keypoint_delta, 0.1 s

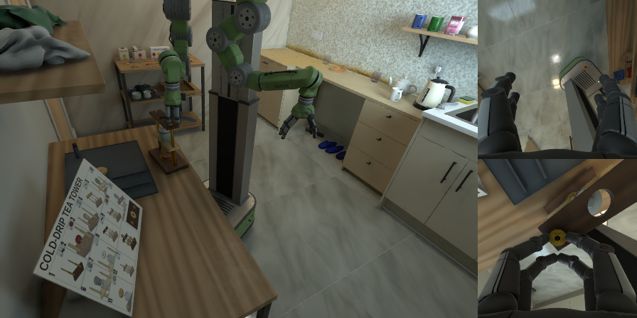R -246 534 1029, 0 100 0, -4 0 100, 21, tips 18 -18 146, 18 19 146, -18 6 142, -18 -7 142. L 302 554 1021, 0 100 0, -99 0 -16, 126, tips 18 74 147, 18 -74 147, -18 -74 147, -18 74 147. Base. Camera 791, 4 57 82, 100 -7 0

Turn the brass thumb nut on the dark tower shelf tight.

R498500491486500519513500484t500510496i500484494m500498499r500503499 L500500500 B500500500
